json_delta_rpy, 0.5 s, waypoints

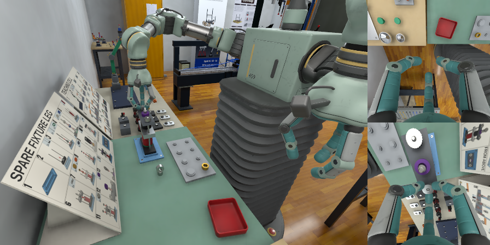R 525 -173 190, 0 7 -100, 72 -69 -5, 18, tips 0 -18 146, 14 8 145, -15 9 145. L 328 366 302, -1 0 -100, 49 -87 0, 36, tips 0 26 146, 22 -13 147, -22 -13 147. Base. Camera 630 490 505, -35 -79 -51, -92 38 4

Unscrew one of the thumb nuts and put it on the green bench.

{"right": {"position": {"x": -1.3, "y": 0.7, "z": 4.7}, "rotation": {"roll": -0.9, "pitch": -2.8, "yaw": 44.8}, "grip": 0.02, "thumb": {"thumb_x": 0.0, "thumb_y": 13.2, "thumb_z": -6.2}, "index": {"index_x": -12.5, "index_y": -9.5, "index_z": -7.2}, "middle": {"middle_x": 14.7, "middle_y": -10.1, "middle_z": -8.6}}, "left": {"position": {"x": -0.1, "y": 0.1, "z": 0.0}, "thumb": {"thumb_x": 0.0, "thumb_y": 0.0, "thumb_z": 0.1}, "index": {"index_x": 0.4, "index_y": -0.1, "index_z": 0.1}, "middle": {"middle_x": -0.3, "middle_y": -0.3, "middle_z": 0.1}}, "base": {"forward": -0.1, "left": -0.1, "turn_left": 0.0}}
